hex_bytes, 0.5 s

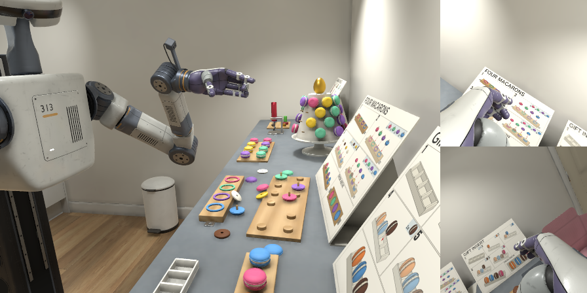R -306 30 313, 78 31 55, 59 -7 -80, 96, tips 15 -12 123, 21 106 124, 4 106 125, -13 107 122, -28 104 102. L 26 53 824, 47 32 -82, -88 16 -45, 90, tips 15 12 123, 19 -105 124, 4 -81 122, -13 -88 122, -28 -96 106. Base. Camera 377, -2 24 97, 100 7 0

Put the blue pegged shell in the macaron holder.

8008008008008008000008008008008008008008008008008008008008008008008008008008008008004098008008007EC8008008208F163C8249415BA83CA1B5A8800800800
